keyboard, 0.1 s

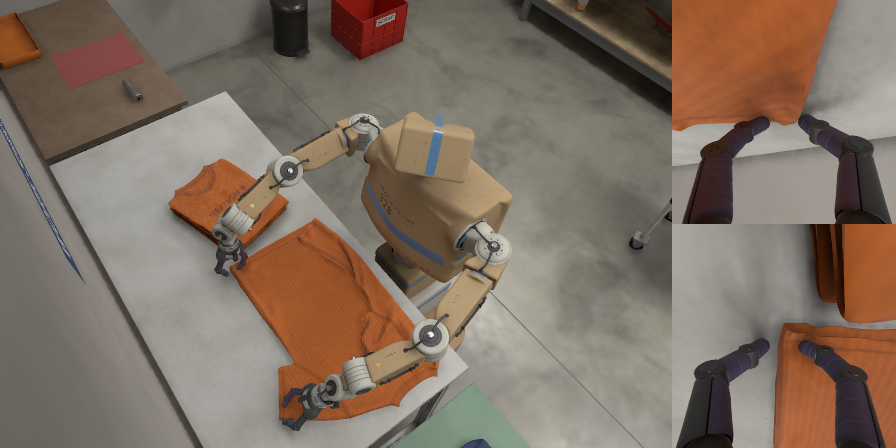R -298 1539 900, -4 100 -3, 80 5 60, 30, tips 0 -24 146, 0 23 147. L -97 1539 438, -63 78 -5, 8 0 -100, 30, tips 0 23 146, 0 -23 147. Base. Camera 1558, 2 82 58, 100 -3 0

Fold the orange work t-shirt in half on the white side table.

R> f1 L> f1
